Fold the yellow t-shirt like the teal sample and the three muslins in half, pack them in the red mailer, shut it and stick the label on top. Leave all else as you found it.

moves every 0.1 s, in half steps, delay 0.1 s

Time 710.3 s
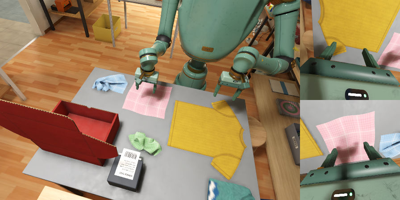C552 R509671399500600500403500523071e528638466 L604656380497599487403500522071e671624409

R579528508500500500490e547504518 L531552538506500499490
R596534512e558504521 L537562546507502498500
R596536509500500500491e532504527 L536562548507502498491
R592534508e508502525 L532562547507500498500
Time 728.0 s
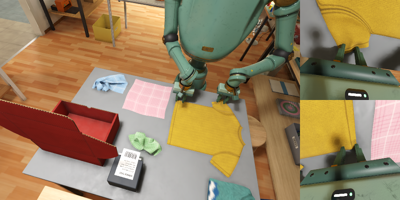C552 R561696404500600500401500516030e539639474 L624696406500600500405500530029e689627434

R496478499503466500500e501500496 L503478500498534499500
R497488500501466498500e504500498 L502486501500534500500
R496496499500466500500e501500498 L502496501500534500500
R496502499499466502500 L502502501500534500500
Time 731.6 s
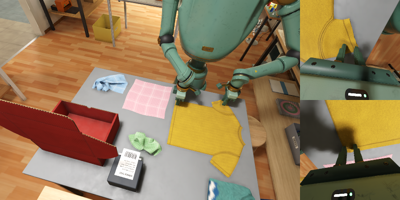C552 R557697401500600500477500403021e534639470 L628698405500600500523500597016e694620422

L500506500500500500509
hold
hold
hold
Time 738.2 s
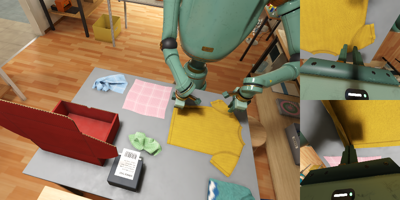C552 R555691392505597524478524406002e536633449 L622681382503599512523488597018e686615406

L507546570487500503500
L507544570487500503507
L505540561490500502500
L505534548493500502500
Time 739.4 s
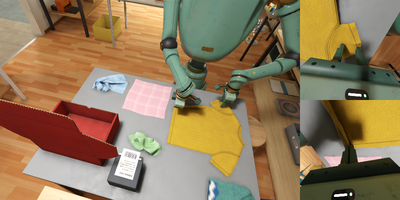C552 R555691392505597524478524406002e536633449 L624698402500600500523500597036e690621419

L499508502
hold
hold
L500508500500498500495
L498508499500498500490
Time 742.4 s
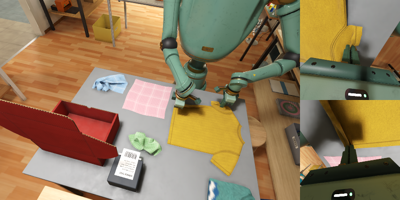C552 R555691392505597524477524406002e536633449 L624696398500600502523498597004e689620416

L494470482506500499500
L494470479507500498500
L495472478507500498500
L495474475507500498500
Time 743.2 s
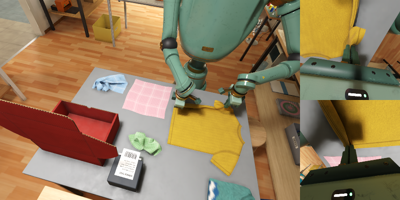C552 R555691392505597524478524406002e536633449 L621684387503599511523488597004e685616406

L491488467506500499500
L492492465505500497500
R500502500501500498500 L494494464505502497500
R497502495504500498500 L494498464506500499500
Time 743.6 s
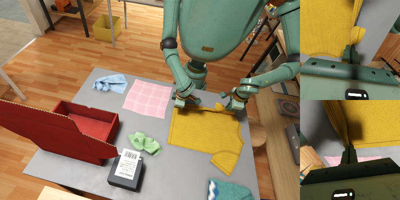C552 R555691392505597524478524406002e536633449 L620681379504599516523483596004e680615402

R496502489508500499500 L491500464506500499500
R496502489510500498500e507486472 L491504464507500498500
R496504489510500498500e510486475 L492508465
R496504489508500499500 L494512466504500498500
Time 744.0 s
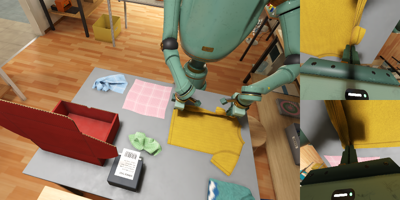C552 R554691390507595529478530407002e537631443 L618681371505598521523478595004e673614398

R496504489508500499500 L493514468507500498500
R496506489508500496500 L491518470507500498500
R498508490508500496500 L493522471504500498500
R498508490507500498500 L494522472504500498500
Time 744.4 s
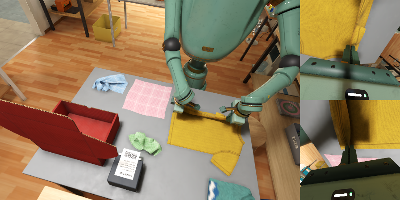C552 R554692387508593536479537410002e538627437 L617685364506596526522473594004e665614395

R498508490508500499500 L495524475506500499500
R498510493510500498500 L494528479506500499500
R498512493508500496500 L494530479504500498500
R498512493507500498500 L496532483504500498500
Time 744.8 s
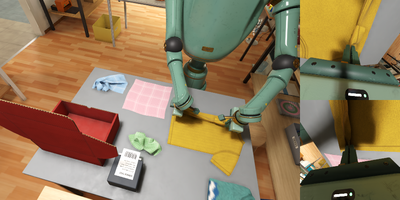C552 R553694385510590542479543412003e539621430 L616690359507595531522468592004e654613393

R499510494507500498500 L496530486504500498500
R500508497506500499500 L496518492
hold
hold
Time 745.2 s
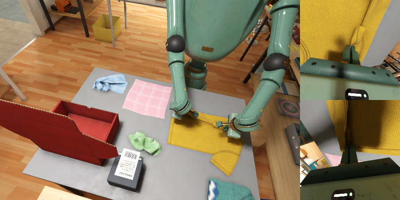C552 R553695385511588547479548415003e540617424 L615694356508594533522466591004e646612392

L500504500
hold
hold
hold
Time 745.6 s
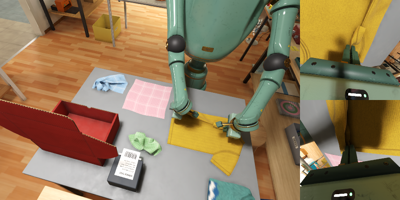C552 R553695385511588546479548414003e540617424 L616694356508594533522466592004e646612392

hold
R496504489492500501500 L498502499497500500500
R494504479485500503500 L498502499496500502500
R492504478483500504500 L500504497494500501500
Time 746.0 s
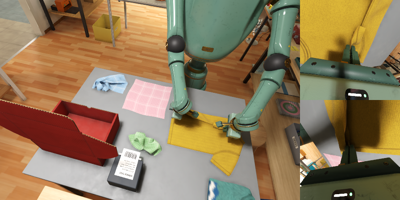C552 R553695382510591541479542412003e540619427 L615694356507595531522468592004e648612392

R492502478481500505500 L500504497494500501500
R492504478481500505500 L500504497494500501500
R492504481483500504500 L498502499494500501500
R495502488490500502500 L498502499496500502500
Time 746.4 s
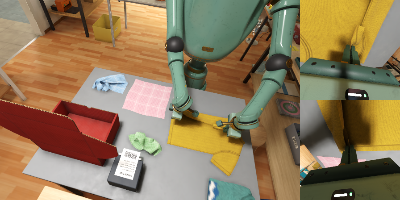C552 R551695378507595529478530407003e540622431 L615695355507596527522472593004e651613393

hold
hold
hold
hold
R498502496494500501510 L498502496497500500505
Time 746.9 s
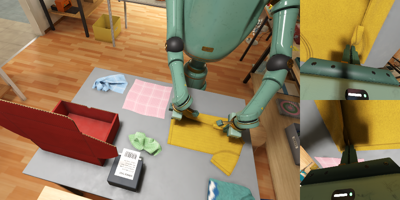C552 R551695377506596528478528407003e540623431 L616695355506596527522472594004e651613393

R499502492492500501512 L496502492492500501512
R496504492490500502500 L496502492490500502500
R498504493490500502508 L496502492490500502508
R498502493490500502500 L498502490490500502500
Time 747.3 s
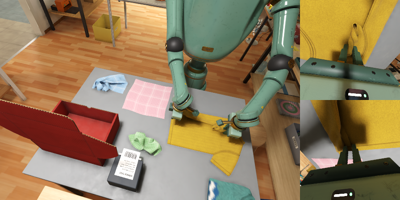C552 R550695376505598521477522405022e541625434 L615695353505598521523479595024e654614394

R498502490490500502500 L496502492490500502500
R496502489489500504500 L495502488489500504500
R496502486486500504500 L496502483486500504500
R496500486485500503500 L495500481485500503500
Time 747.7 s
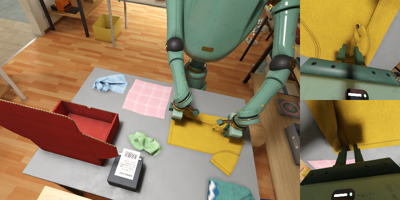C552 R550695373502599513477513404023e542626437 L614695350503599512523487596024e656614394

R496502486485500503504e496510517 L494500482485500503503
R494502485485500503500 L494500482485500503500
R496496483485500503500 L495494481485500503500
R492468478487500503500 L498468477487500503500
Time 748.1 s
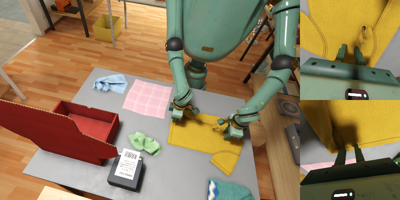C552 R549694370500600502477502403027e542628440 L613694346501600501523499597027e659614395

R488438474490500502500 L496438473490500502506
R488426474493500502500 L496424471493500502500
R486424473493500502504e474492481 L496422471493500502503
R486424470493500502500e471488476 L497424472493500502500
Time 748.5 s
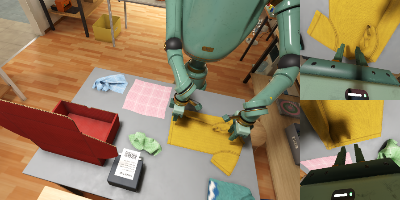C552 R547679364499600495477495403030e539628439 L613679340499600495523505597036e664610392

R488428474494500501500e473486476 L498430475493500502500
R493456484 L500456484
hold
R499502502500500500500
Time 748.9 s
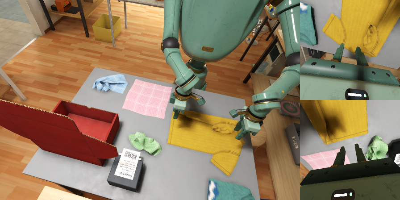C552 R545669360498600492477492403031e536626435 L613668336498600492523509597036e666606390

hold
L499500502498500499500
hold
hold
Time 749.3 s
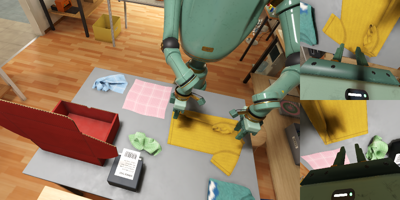C552 R545669360498600492477492403031e536626435 L613668336498600491523509597036e666606390

hold
L502524525503500500491
L507544552506500499482
L509552564506500499500
L509550564506500499491
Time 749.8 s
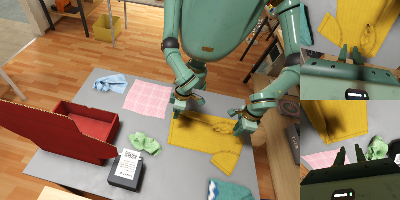C552 R545669360498600492477492403031e536626435 L614674343498600494523507597018e670610393

L510550563505500497500
L509550562507500498492
L509552562506500499500
L509550559506500499500
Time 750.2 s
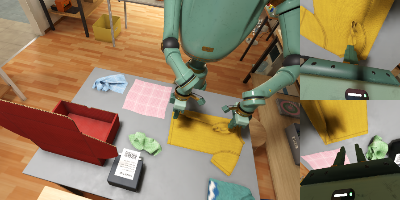C552 R545669360498600492477492403031e536626435 L616685357500600498523502597000e674615399

L505540541
L503530521
L501526511
L499526507
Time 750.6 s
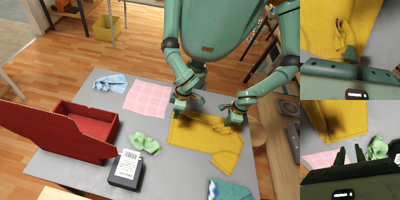C552 R545669360498600492477492403031e536626435 L618693364500600500523500597000e675618403

L498522499
L497516487
L492508475
L490502468
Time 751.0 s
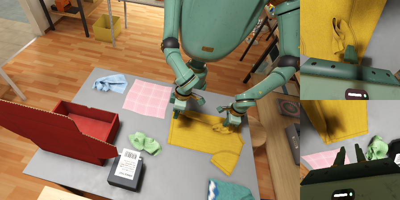C552 R545669360498600492477492403031e536626435 L617697363500600500523500597000e671618402

L491500467
L491502467
L492502465
L492502465
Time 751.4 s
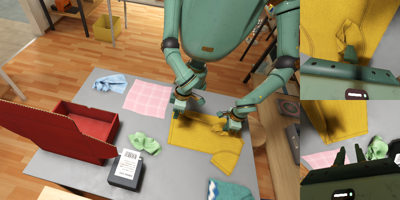C552 R545669360498600492477492403031e536626435 L615697355500600500523500597000e666617399

L491500464
L491500467
L491500467
L492502465
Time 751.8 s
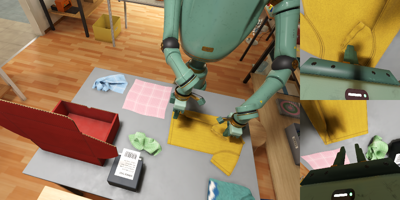C552 R545669360498600492477492403031e536626435 L614696347500600500523500597000e659615396

L490502466
L490502466
L492500465
L493496468498500499512
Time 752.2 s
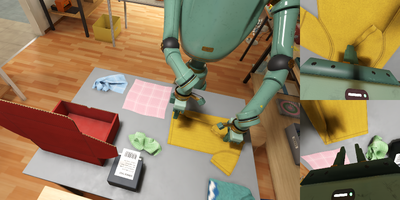C552 R545669360498600492477492403031e536626435 L612697340500600500523500597000e649612392

L493466474496500499500
L494432479493500502513
L498418483492500501500
L499416486492500501512
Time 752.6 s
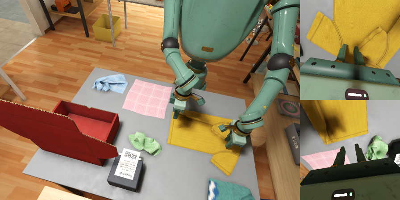C552 R545669360498600492477492403031e536626435 L611686334499600497523503597024e654609390

L496414486493500502500e542472483
L496420489493500502500
L497452495
L498484499
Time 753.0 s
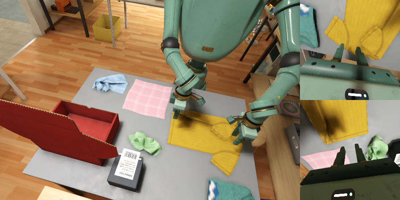C552 R545669360498600492477492403031e536626435 L610669331498600491523509597036e661605388

hold
hold
hold
hold
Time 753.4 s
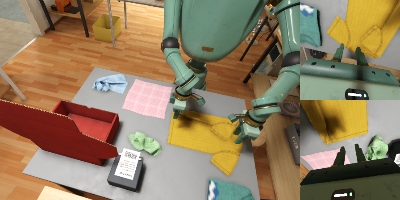C552 R545669360498600492477492403031e536626435 L610668331498600491523509597036e661605387

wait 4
R493504502499500504500
R482508503498502509500
R469514503496504515500
R456516503495504522500
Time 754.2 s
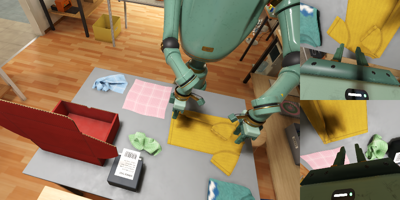C552 R543670360494599491476490403031e535627437 L610669331498600491523509597036e661605387

R442518504494504529500
R431518505494504536500
R421514508491502542500
R413506509488500550500e490514525
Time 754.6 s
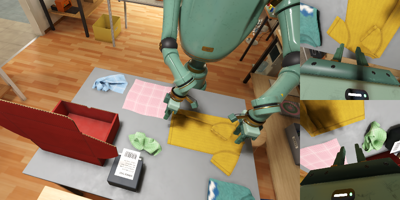C552 R530673361470595488477480405031e532629440 L610669331498600491523509597036e661605387

R408496508487498557500e490514528
R408482505485496563500e486514527
R412464497483490569500e482514529
R423442486480480574500e477512531
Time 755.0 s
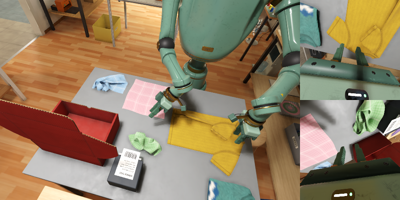C552 R510671362435572477492463407031e529632446 L610669331498600491523509597036e661605387

R445418473477470582500e475510531
R477390455473458589500e470506524
R524368437474444598500e463502516
R585352422476428607500e454494506
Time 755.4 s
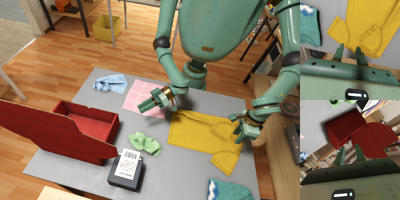C552 R500654356415526454532456416031e525633450 L610668331498600491523509597036e661605387

R653358424479414620500e443486494
R712394444486406631500e436478484
R732456473498410635500e434472477
R710524496506424634500e441468475
